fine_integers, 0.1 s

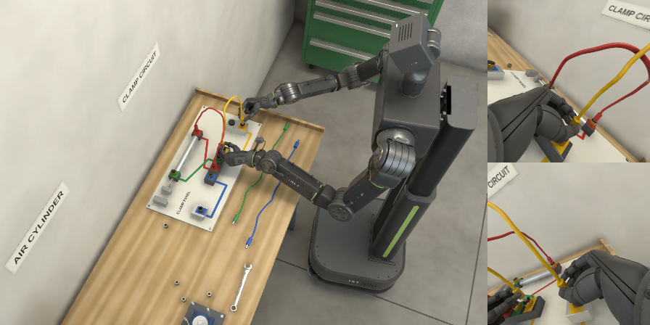R 586 -58 88, 41 84 -36, 89 -45 -3, 7, tips 12 28 104, 20 49 106, 4 48 105, -9 36 47, -18 35 43. L 631 78 86, 65 -70 -29, -73 -68 0, 8, tips 13 -28 104, 19 -49 106, 5 -49 105, -8 -36 47, -18 -35 43. Base. Camera 332 1037 1600, 12 -51 -85, -98 -21 -1
58576,-5849,8770,-18661,-11306,-12577,747,1171,2835,10392,1980,4897,10570,440,4788,10524,-872,3560,4736,-1816,3512,4274,63101,7848,8586,20184,-8800,15023,797,1261,-2829,10424,1920,-4915,10568,548,-4856,10524,-843,-3585,4707,-1824,-3477,4264,0,0,0

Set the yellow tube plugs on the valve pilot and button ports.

58583,-5837,8195,-18664,-11305,-12568,0,1308,4569,9722,1838,4076,10266,428,3897,10116,-842,3533,4756,-1781,3514,4263,63069,7767,8105,20224,-8801,14968,0,1534,-4509,9818,1774,-3951,10226,506,-4095,10202,-858,-3564,4692,-1790,-3479,4256,-1,0,0
